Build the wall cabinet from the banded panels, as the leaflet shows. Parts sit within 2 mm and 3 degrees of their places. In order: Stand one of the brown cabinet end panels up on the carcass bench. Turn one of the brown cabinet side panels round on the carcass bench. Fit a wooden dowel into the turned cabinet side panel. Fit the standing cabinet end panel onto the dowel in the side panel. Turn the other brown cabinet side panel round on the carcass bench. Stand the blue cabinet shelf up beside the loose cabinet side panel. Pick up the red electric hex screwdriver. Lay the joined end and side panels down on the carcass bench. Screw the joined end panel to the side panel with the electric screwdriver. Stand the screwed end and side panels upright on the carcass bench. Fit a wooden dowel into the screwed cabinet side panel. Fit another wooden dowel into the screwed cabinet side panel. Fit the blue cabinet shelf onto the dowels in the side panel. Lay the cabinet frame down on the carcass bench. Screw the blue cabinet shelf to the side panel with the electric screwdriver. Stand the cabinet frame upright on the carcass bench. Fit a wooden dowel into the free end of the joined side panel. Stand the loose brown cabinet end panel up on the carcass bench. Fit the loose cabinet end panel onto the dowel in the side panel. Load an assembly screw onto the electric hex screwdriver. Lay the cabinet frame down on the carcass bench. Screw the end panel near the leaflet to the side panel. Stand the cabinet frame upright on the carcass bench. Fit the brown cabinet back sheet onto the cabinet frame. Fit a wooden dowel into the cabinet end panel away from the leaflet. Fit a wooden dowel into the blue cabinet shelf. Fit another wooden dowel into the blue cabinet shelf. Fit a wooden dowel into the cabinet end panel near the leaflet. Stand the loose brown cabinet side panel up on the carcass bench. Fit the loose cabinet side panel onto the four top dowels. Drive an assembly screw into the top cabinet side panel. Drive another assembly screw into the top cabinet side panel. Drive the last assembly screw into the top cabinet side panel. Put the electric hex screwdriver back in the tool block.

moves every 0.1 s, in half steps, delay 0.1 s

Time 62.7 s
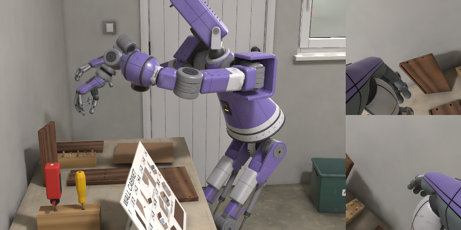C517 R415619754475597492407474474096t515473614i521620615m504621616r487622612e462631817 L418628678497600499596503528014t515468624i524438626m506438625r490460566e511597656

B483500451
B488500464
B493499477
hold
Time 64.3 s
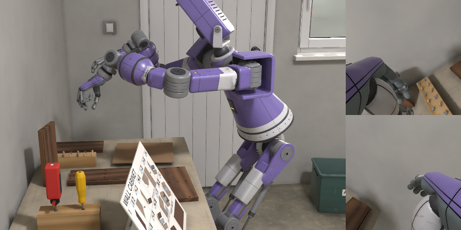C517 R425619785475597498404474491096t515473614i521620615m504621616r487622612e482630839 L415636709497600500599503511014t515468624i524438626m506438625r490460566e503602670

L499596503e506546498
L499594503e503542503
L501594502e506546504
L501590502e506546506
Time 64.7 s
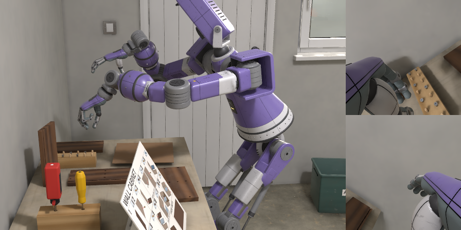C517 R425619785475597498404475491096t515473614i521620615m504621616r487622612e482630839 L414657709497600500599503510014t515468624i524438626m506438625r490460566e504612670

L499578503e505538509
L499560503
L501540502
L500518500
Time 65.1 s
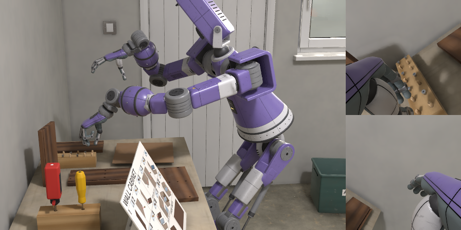C517 R425619785475597498404475491096t515473614i521620615m504621616r487622612e482630838 L414674710497600500599503510014t515468624i524438626m506438625r490460566e504621672

hold
hold
L500500500
L500506500
L500510500
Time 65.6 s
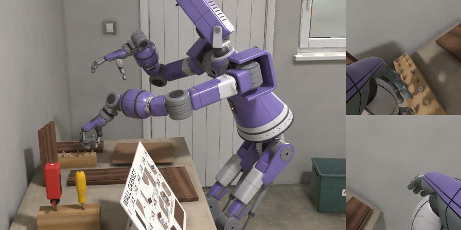C517 R425619785475597498404475491096t515473614i521620615m504621616r487622612e482630838 L414677710497600500599503510014t515468624i524438626m506438625r490460566e505622673

L500512500
L500512500
L500512500
L500510500
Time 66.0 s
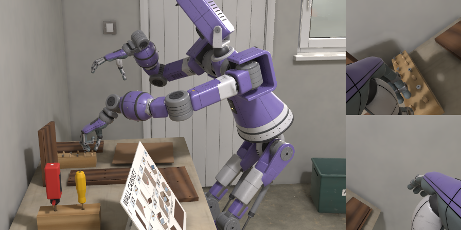C517 R425619785475597498404475491096t515473614i521620615m504621616r487622612e482630838 L414679710497600500599503510014t515468624i524438626m506438625r490460566e505624673

L500510500
L500512500
L500512500
L500510500
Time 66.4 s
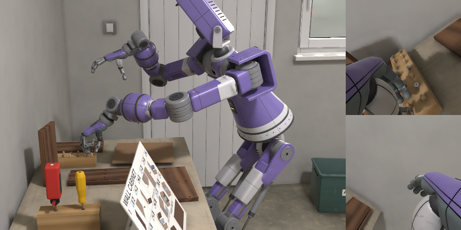C517 R425619785475597498404475491096t515473614i521620615m504621616r487622612e482630838 L414682710497600500599503510014t515468624i524438626m506438625r490460566e505625674

L500510500
L500510500
L500510500
L500510500
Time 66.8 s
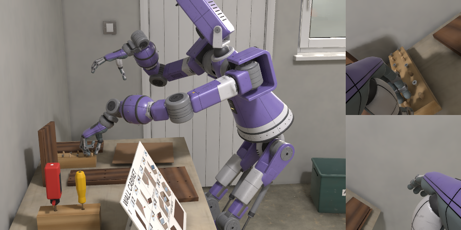C517 R425619785475597498404475491096t515473614i521620615m504621616r487622612e482630838 L414684710497600500599503510014t515468624i524438626m506438625r490460566e505626675

L500510500
L500500500
hold
hold
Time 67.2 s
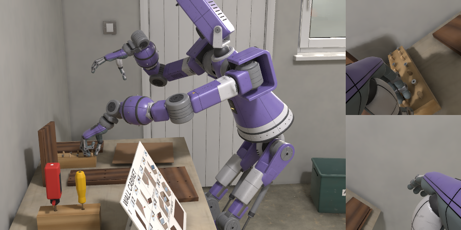C517 R425619785475597498404475491096t515473614i521620615m504621616r487622612e482630838 L414685710497600500599503510014t515468624i524438626m506438625r490460566e505627675

hold
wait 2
L500498500498502501500
L500496500
hold
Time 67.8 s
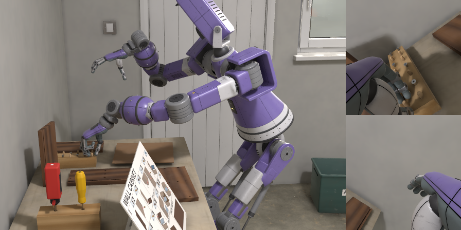C517 R425619785475597498404475491096t515473614i521620615m504621616r487622612e482630838 L414684710497600499599503509014t515468624i524439626m506438625r490460566e505626675

hold
hold
Lt500495500i500505500m500505500
hold
Lt500495500i500506500m500506500
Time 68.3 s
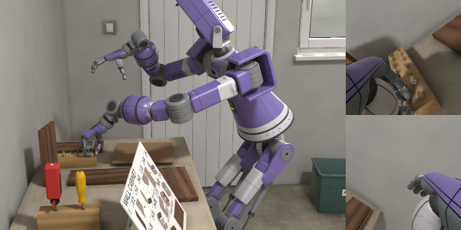C517 R425619785475597498404475491096t515473614i521620615m504621616r487622612e482630838 L414684710496600499600504509010t515465624i524441626m506441626r490460566e505626675

Lt500496500i500506500m500506500
Lt500496500i500506500m500506500
hold
Lt500496498i499503498m500502498r500500499
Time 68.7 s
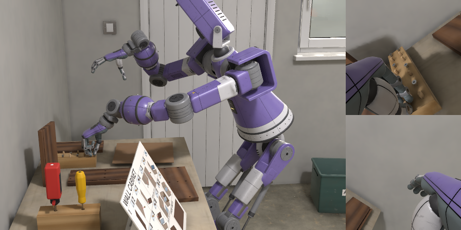C517 R425619785475597498404475491096t515473614i521620615m504621616r487622612e482630838 L414684710496600499600504509000t516462625i524447626m506447626r490460566e505626675

Lr500500497
hold
Lt500497499r500500497
hold
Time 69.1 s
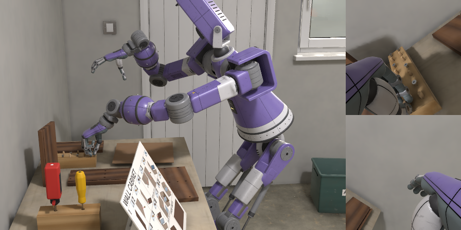C517 R425619785475597498404475491096t515473614i521620615m504621616r487622612e482630838 L414684710496600499600504509000t515461624i524447625m506447625r490460563e505626675

hold
L500494500r500499499
L500486500
L500482500
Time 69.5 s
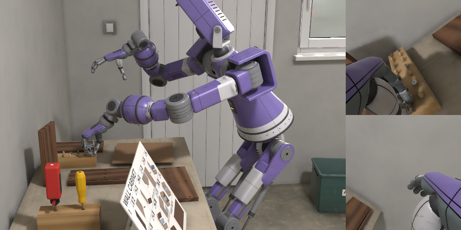C517 R425619785475597498404475491096t515473614i521620615m504621616r487622612e482630838 L414683710496600499600504509000t515462624i524447625m506447625r490459562e505626675

L502484499
L502486499
L500486500
L500490500
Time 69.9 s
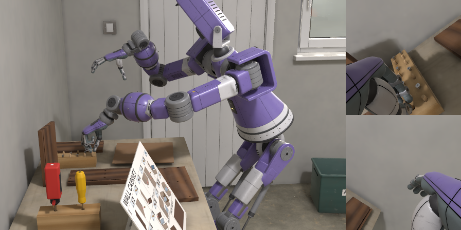C517 R425619785475597498404475491096t515473614i521620615m504621616r487622612e482630838 L414680710496600499600504509000t515462624i524447625m506447625r490459561e505625673

hold
hold
hold
L502478499
L512458498501502502500
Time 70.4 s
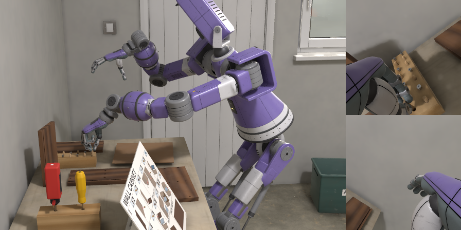C517 R425619785475597498404475491096t515473614i521620615m504621616r487622612e482630838 L415678710497600499600503509000t515462624i524447625m506447625r490459561e505624673

L545460488501510502500
L579476478502516499500e547492416
L599486474502518499500e561494408
L605492474502520499500
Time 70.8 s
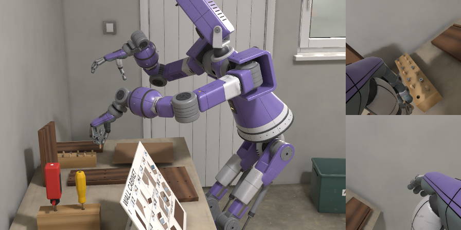C517 R425619785475597498404475491096t515473614i521620615m504621616r487622612e482630839 L426670707495600500600505501000t515462624i524447625m506447625r490459561e511622661

L608496475502522499500
L608498475501522497500
L605502474501524497500
L606506475501524497500e585488440
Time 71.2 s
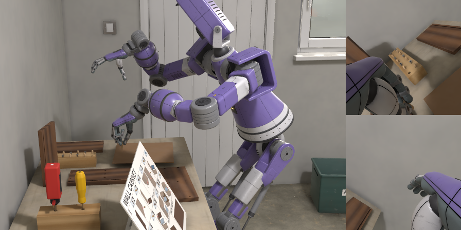C517 R425619785475597498404475491096t515473614i521620615m504621616r487622612e482630839 L450669701495600502599506485000t515462624i524447625m506447625r490459561e527622644

L608510477499526498500e588484448
L607514479499528498500e592486455
L605520480499528498500e593486463
L602526481499528498500
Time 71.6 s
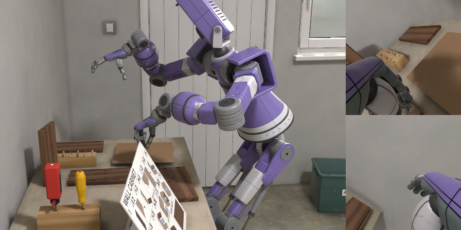C517 R425619785475597498404475491096t515473614i521620615m504621616r487622612e482630839 L473672696495600502594505466000t515462624i524447625m506447625r490459561e547619632

L586538485499524498500
L564552488499518498500
L536552494499510498500
L510542499501504497500
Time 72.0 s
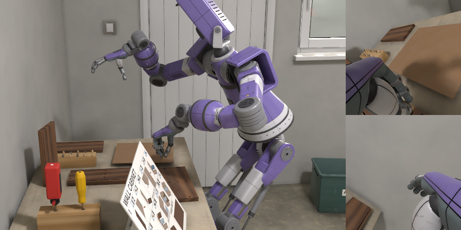C517 R425619785475597498404475491096t515473614i521620615m504621616r487622612e482630838 L490681693496600502587504451000t515462624i524447625m506447625r490459561e564618628

L500524500
hold
hold
hold
E507502
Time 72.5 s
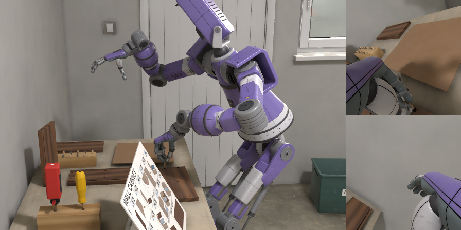C517 R425619785475597498404475491096t515473614i521620615m504621616r487622612e482630838 L491685693497600502587504451000t515462624i524447625m506447625r490459561e565620628

E527509
E558519
E591530
E618538
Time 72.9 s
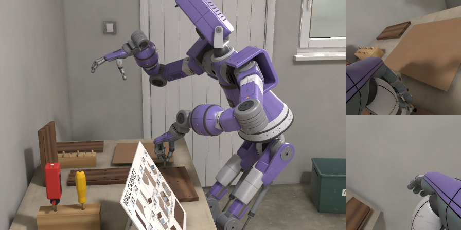C517 R425619785475597498404475491096t515473614i521620615m504621616r487622612e482630838 L491685693497600502587504451000t515462624i524447625m506447625r490459561e565620628

E637544
E646547
E641546
E626541
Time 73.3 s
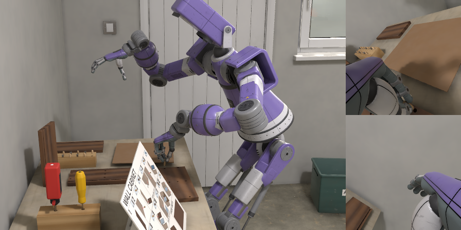C517 R425619785475597498404475491096t515473614i521620615m504621616r487622612e482630838 L490685693497600502587504451000t515462624i524447625m506447625r490459561e565620628

E599532
E564521
hold
hold
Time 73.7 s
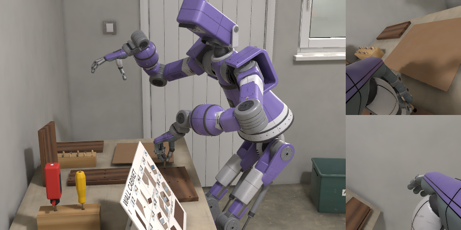C517 R425619785475597498404475491096t515473614i521620615m504621616r487622612e482630838 L491685693497600502587504451000t515462624i524447625m506447625r490459561e565620628

hold
hold
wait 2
L500502500
L497506500496500496500
